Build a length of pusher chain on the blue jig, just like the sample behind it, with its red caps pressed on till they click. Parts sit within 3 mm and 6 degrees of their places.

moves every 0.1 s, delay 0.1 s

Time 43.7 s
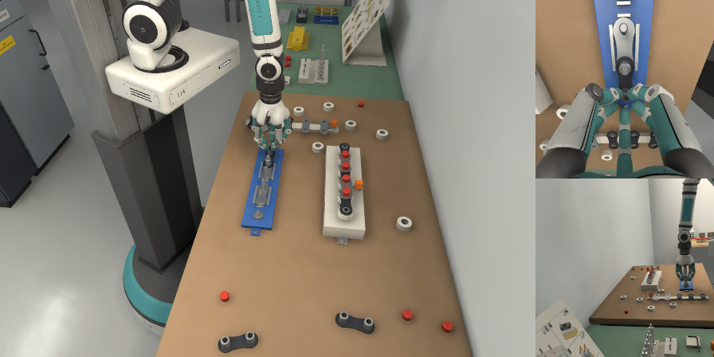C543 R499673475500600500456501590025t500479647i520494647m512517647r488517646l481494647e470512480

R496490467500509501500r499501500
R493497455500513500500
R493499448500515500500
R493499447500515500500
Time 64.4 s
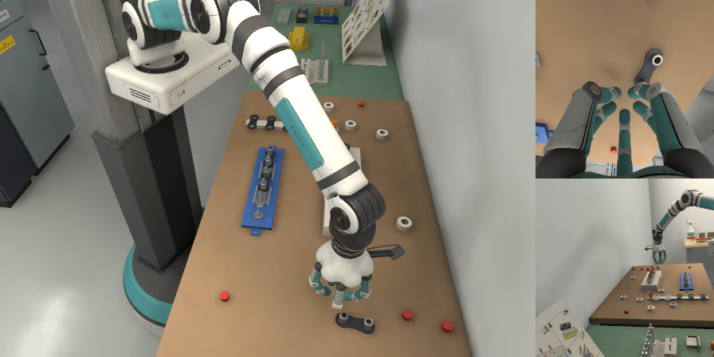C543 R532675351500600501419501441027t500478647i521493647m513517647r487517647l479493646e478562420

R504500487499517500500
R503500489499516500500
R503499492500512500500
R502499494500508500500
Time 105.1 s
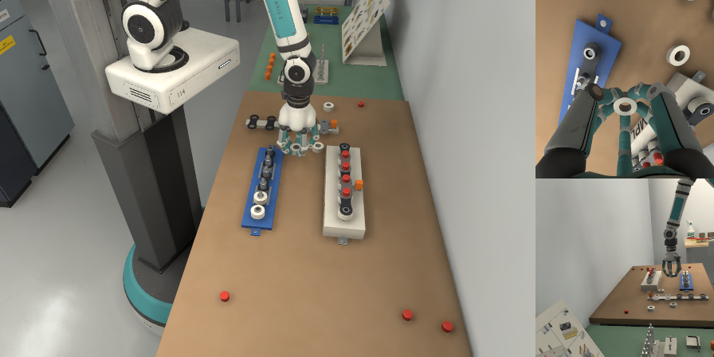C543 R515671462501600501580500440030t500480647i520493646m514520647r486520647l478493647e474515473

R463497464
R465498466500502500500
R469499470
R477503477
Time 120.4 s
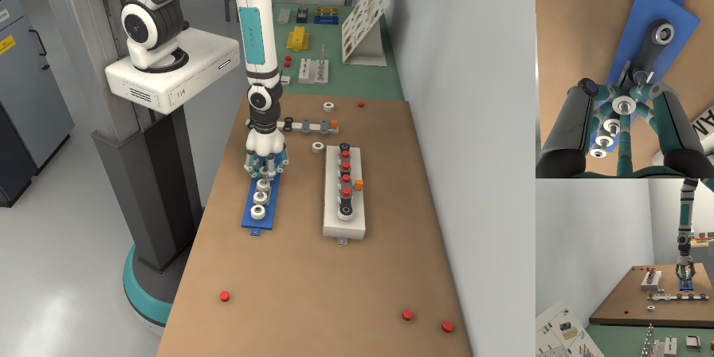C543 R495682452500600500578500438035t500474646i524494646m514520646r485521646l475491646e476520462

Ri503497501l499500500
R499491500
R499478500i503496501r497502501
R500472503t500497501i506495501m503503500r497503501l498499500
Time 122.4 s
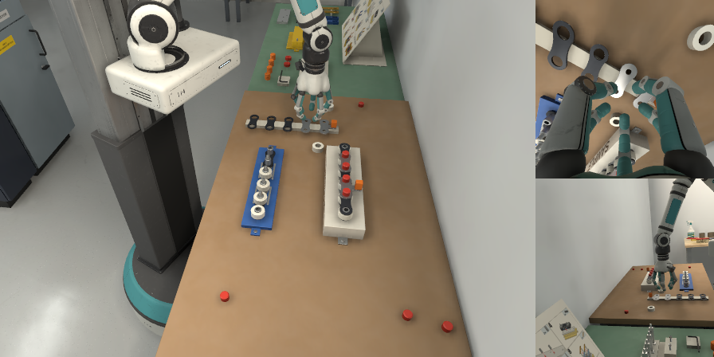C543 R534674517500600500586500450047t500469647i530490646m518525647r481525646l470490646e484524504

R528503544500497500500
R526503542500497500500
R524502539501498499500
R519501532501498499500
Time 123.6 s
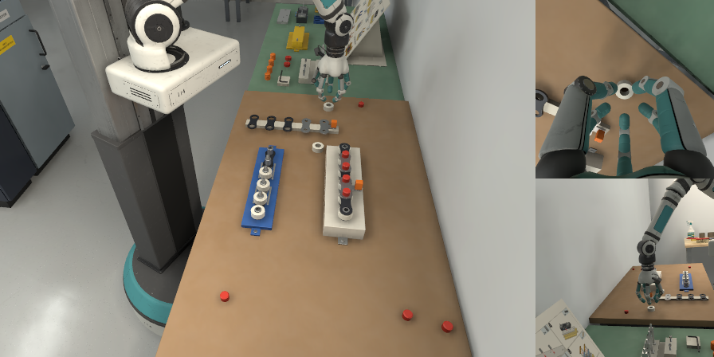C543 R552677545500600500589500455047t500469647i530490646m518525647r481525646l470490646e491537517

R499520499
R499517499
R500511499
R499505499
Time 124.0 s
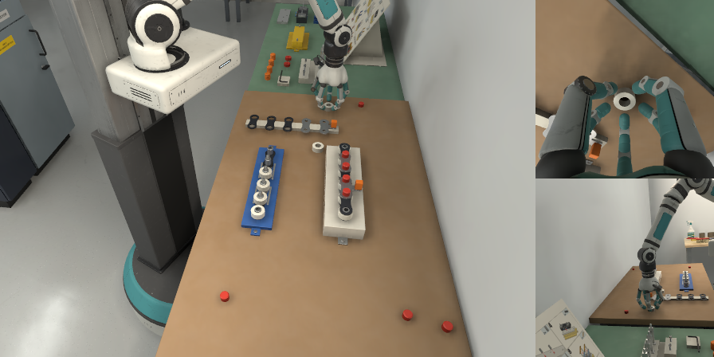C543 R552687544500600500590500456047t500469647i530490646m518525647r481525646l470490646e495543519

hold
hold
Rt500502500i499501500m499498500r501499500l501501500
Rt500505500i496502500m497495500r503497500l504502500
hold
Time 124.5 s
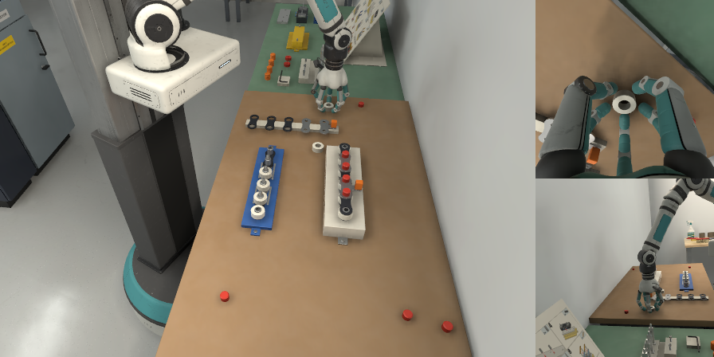C543 R552688544500600500590500456045t500470647i530490646m518525647r482525646l471490646e495543519

Rt500505500i496501500m496495500r503497500l505501500
Rt500505500i495501500m496495499r502496500l505501500
Rt500505500m496495499r502496500l505501500
Rt500500499i495502500m499499500r503496500l505502500
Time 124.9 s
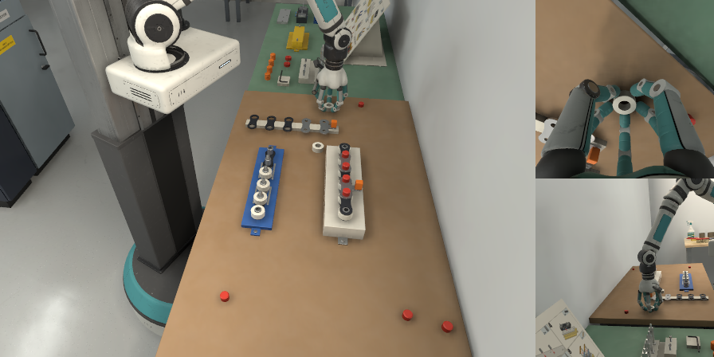C543 R552688544500600500590500456034t500475647i525492647m514520647r485522646l475492647e495543519

Rt500499500i495502500r500501500l500500499
Ri495502500
Rt500505498i496501497m496494497r503495497l507502497
Rt500510496i489504494m492488493r508488494l514505494
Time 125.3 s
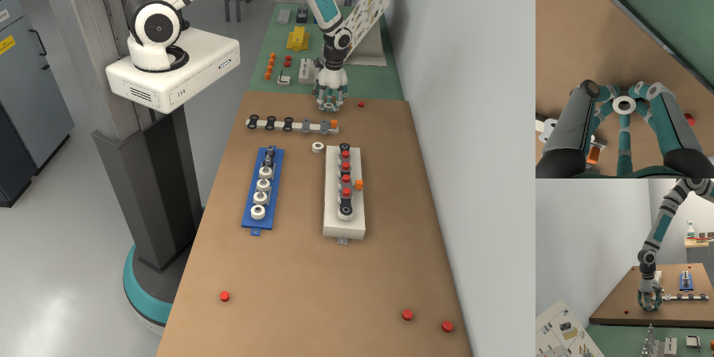C543 R552687544500600500590500456035t500475647i521493647m514519647r485521647l476492647e495543519

Rt500511495i487504492m490487492r510486493l517506493
hold
Rr509488494
Ri488505494
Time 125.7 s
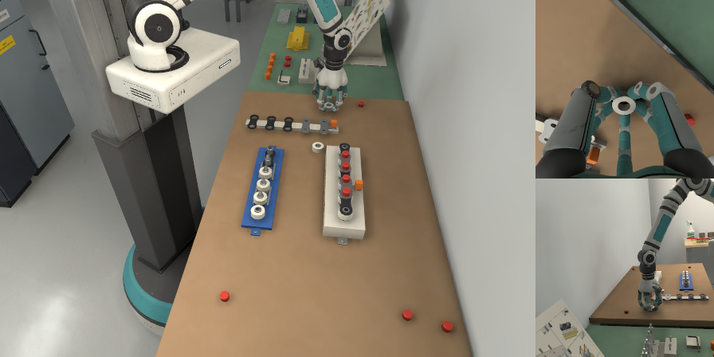C543 R552688544500600500590500456030t500477646i520493646m514518646r486520646l477493647e495543519

Rr509488493l516504492
hold
R498498499
R495490495
R491482488
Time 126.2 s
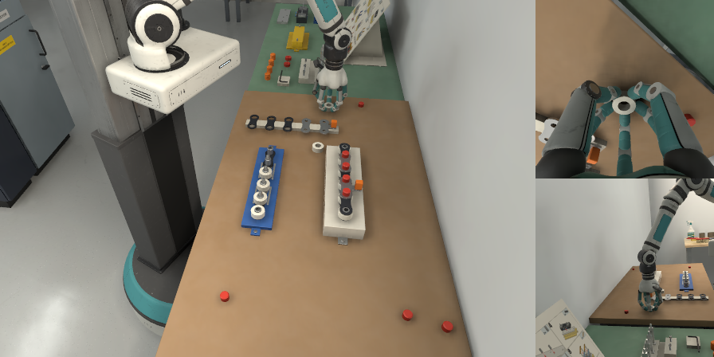C543 R551687544500600500590500456030t500477646i520493646m514518646r486520647l477493647e495542518

R482480476500501499500
R474484464500502500500
R469487458
R468490457500502500500m489488492r510487492l517504491
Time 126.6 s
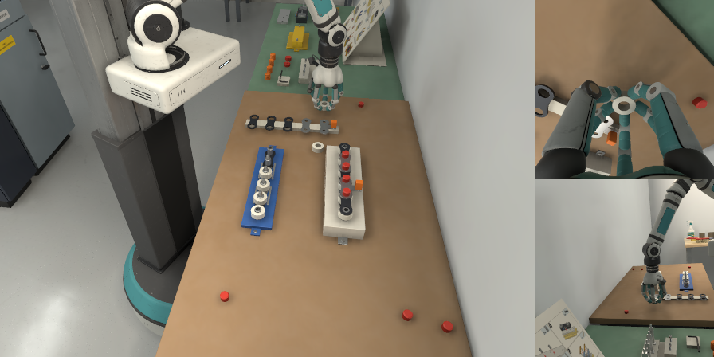C543 R543680532500600500589500454030t500477646i520493646m514518646r486520647l477493647e489531510

R468492456500502500500
R468493456i489505494m490489493r509488493l516504492
R468492456499502500500
R467492456i488505493m489489492r509487492l517504491
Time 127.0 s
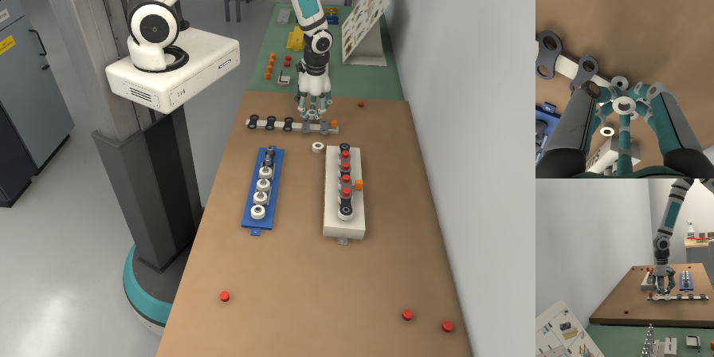C543 R530677512500600501588500452030t500477646i521493646m514518646r486520647l477492647e483522500

R467492456500502500500t500511494i486506492m488487491r511486491l519505490
R468493456500502501500t500513494i484506492m487485490r512484490l521505489
R468493456499502501500t500513493i483506491m486485489r513484489l522505488
R468492456499502500500
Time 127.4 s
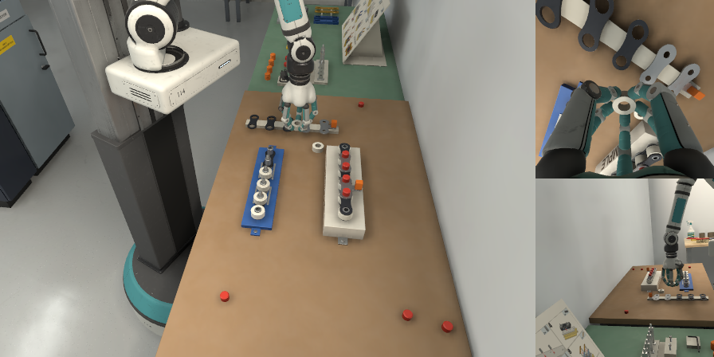C543 R517674493500600501586500450030t500477646i520493646m514517646r486519646l478492647e476516489

R468492456i484506491
R468493457499502500500
R470494460
R474497464499501501500
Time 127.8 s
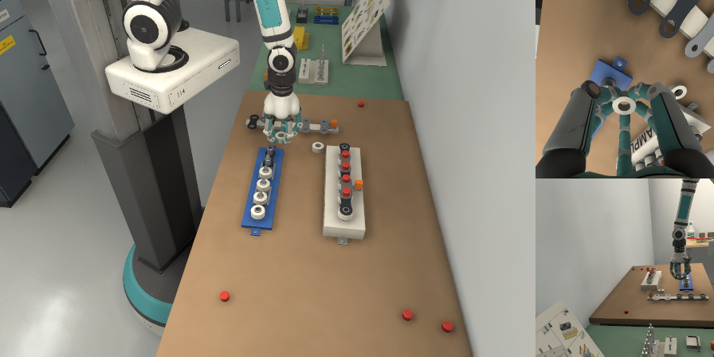C543 R503671474501600501585500447030t500477646i520493646m513517646r486519646l478492647e468511478

R482503474500501501500
R489508485
R495506494t501511495i487505493m488487491r511486491l520504489
R498502498499500500500t501509496i490504495m490490493r509488493l517503491
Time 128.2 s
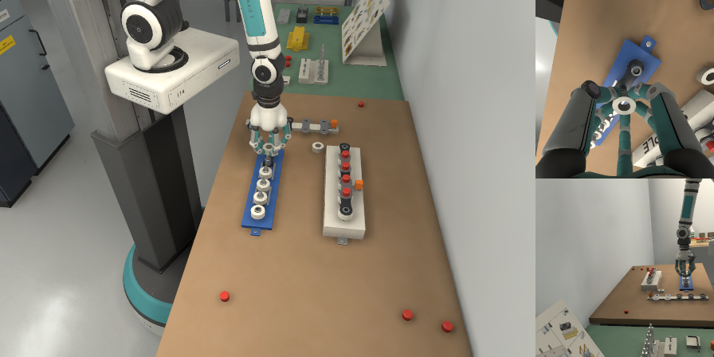C543 R497672464500600501584501446030t500477646i520493646m513517646r486519646l478492647e468512473

hold
hold
R499499500t501509496
R499500500
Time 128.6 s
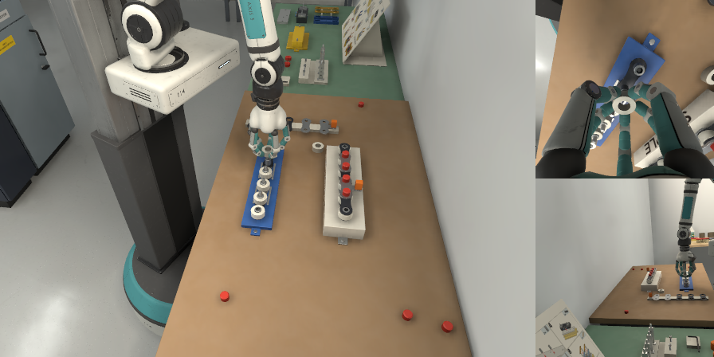C543 R497673464500600500584500446030t500477646i521493646m514518646r486519646l478492647e469512473

R498502500
R498503500
R499504500
R499505500
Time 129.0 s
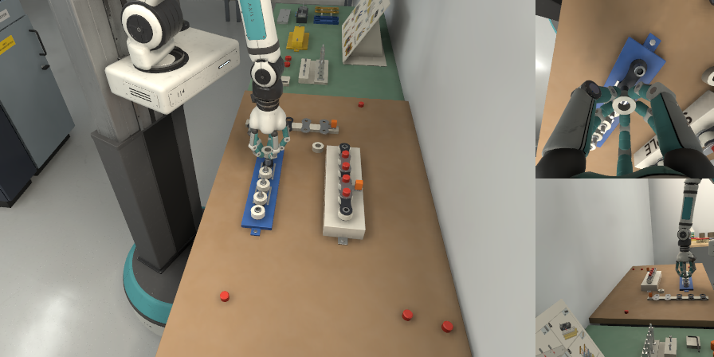C543 R496674464500600500584500446030t500477646i521493646m514518646r486519646l478492647e470514473

R499505500
R499505499
R498505499
R498505500
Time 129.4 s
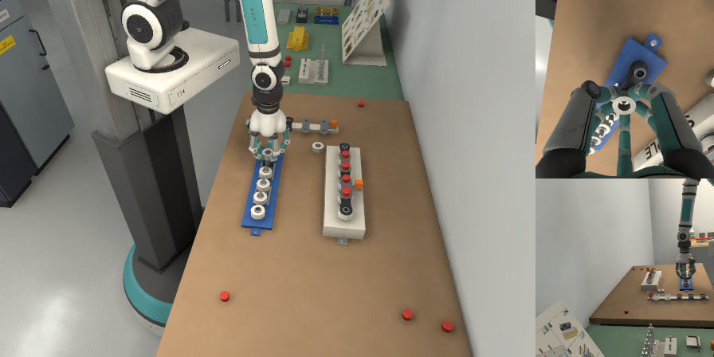C543 R497676464500600500584500446030t500477646i521493646m514518646r486519646l478492647e472515472

R499505500
R499505500
R499504499
R499504499
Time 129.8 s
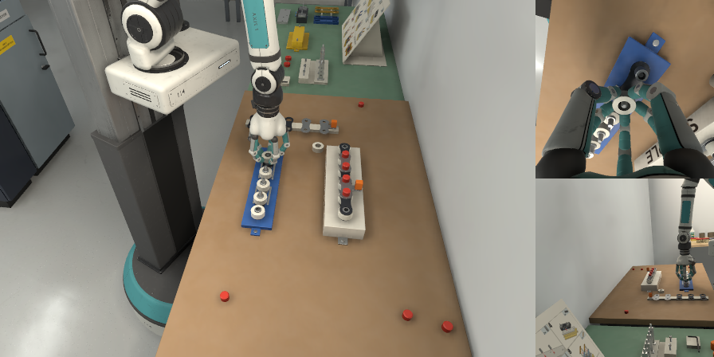C543 R497679465500600500584500446030t500477646i521493646m514518646r486519646l478492647e475517471

R498505500
R498505500
R499505500
R499503500
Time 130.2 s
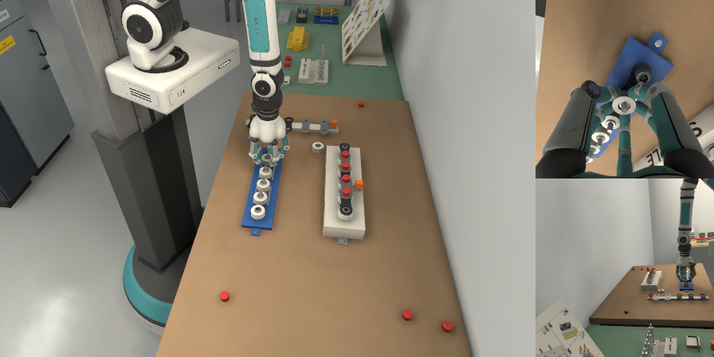C543 R496681464500600500584500446030t500477646i521493646m514518646r486519646l478492647e477519470

Rt501509496r510489493l518504491
Rt501511495i488504494m488489492r512487491l520505489
Rt501511495i487505494m488488492r512486491l521505489
Rt501512494i486505493m488487491r513485490l522505488
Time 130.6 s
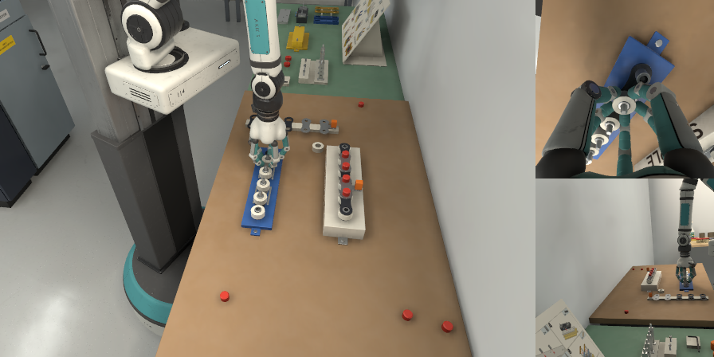C543 R497682464500600500584500446030t500477646i521493646m513518646r486519646l478492647e478519470

R498500500499500500500t501506497i493502497m494494496r506493496l511502495
Rt500499500i500500499m499500500r500500501l500500501
Ri501500500m500501500r499500500l499500500
R498499499t500499500r500500499
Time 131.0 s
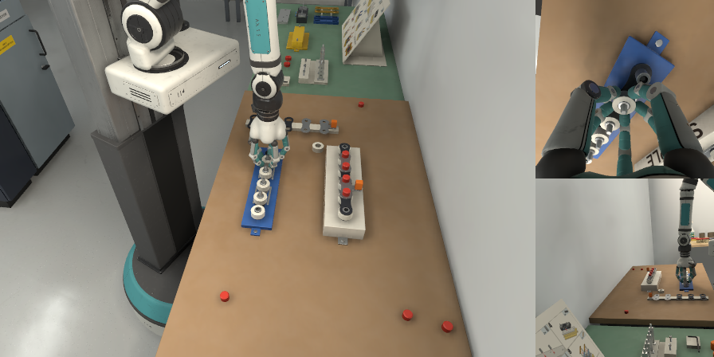C543 R497682465500600500584500446033t500476646i521493646m514519647r485521647l476492648e478519470

Rt500499500i502499501m501500500r500500499l500500499
R499500500t500499500i502499500m501501499r500501499l499499499
Rt500496500i504498500m502503500r498503500l497498500
Rt500497500i506498500m502503500r498504500l497498500
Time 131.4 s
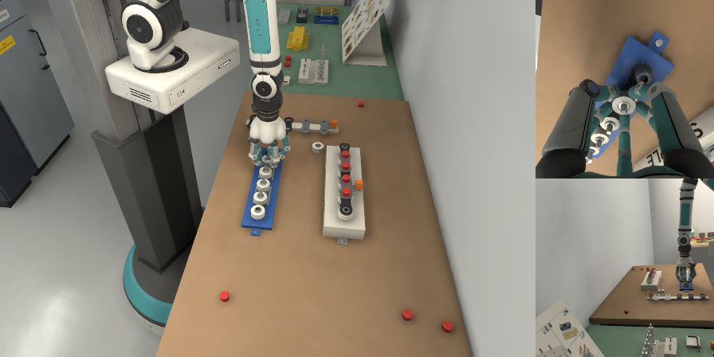C543 R497682464500600500584500446035t500474647i521493646m515520646r484521647l475491647e478519470

Rr499502500l498499500
Ri507498501
R498492500r501499500
R498480500i507497502
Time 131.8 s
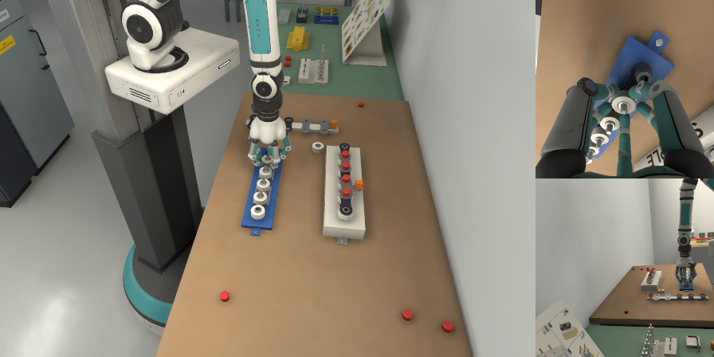C543 R497682464500600500584500446041t500472647i524492645m517522647r483524647l472490647e478519470

R501474501500501500500t500497500i506498502m502503500r499502500l498500500
R505474503500502500500i502499501
R516482509500504500500l498500500
R529492515500506500500
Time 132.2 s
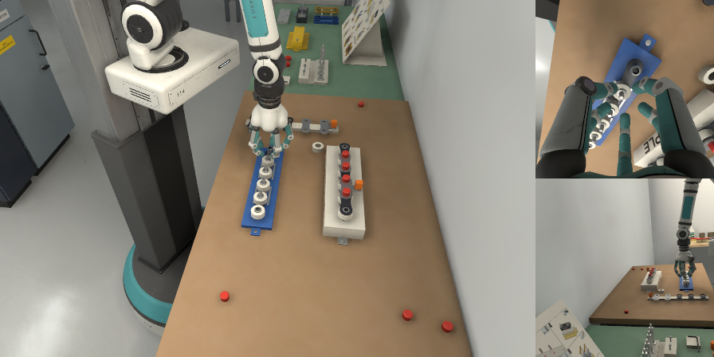C543 R500671467500600499582500443046t500469647i530490647m519525647r482525647l471490647e468512476

R538499520500508500500m500501500
R542502522500510500500
R543504523500511500500
R543505523501510499500
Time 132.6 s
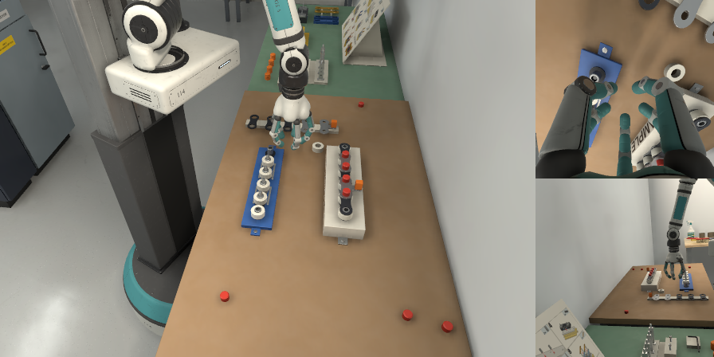C543 R516671475499600499575500434047t500469647i530490647m519525647r482526647l470490647e474515480

R541505521501509499500
R537504519501509499500
R528506515500507499500
R516509510500504499500
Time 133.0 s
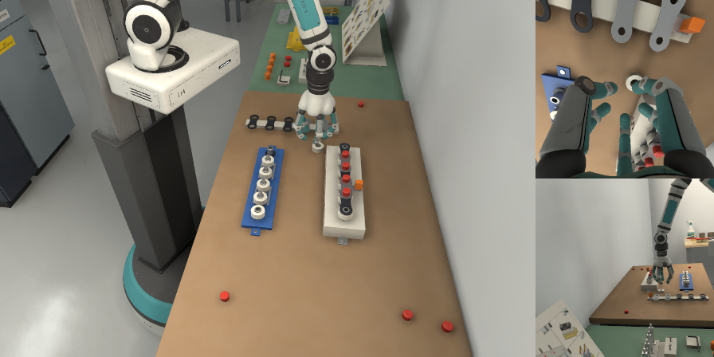C543 R534674485500600499564500423047t500469647i530490647m519525647r482526647l470490647e485522486

R507508505
R502503501
hold
hold
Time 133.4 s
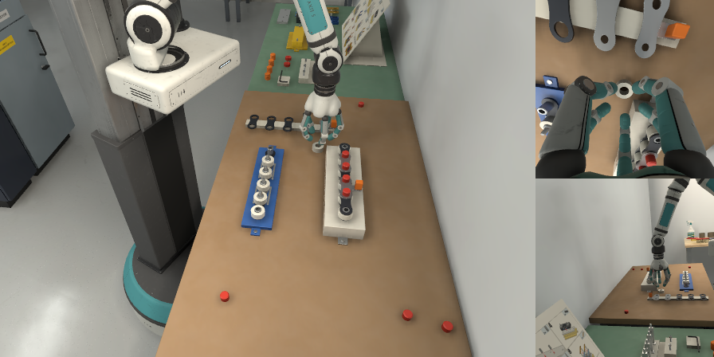C543 R536677486500600499563499422047t500469647i530490647m519525647r482526647l470490647e487525487

R498501500
R498512500
R499522500501500501500
R499524500
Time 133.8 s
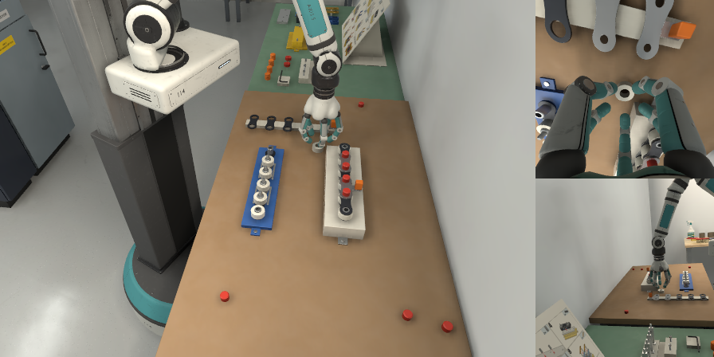C543 R536682486499600500563500423047t500469647i530490647m519525647r482526647l470490647e491528487

R498519500
R498510500500500499500
hold
hold
